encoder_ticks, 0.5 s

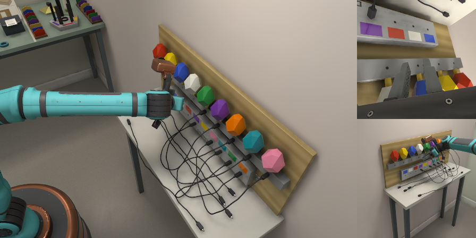R joints 0 7 93 53 63 -82, 809 161 1035, 35 71 -61, -90 44 0, 22. Camera 682 -624 1761, 13 68 -72, 98 -18 0
2047,2130,3103,2653,2766,1111,22

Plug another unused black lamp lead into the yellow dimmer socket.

1989,2151,3098,2666,2932,966,22
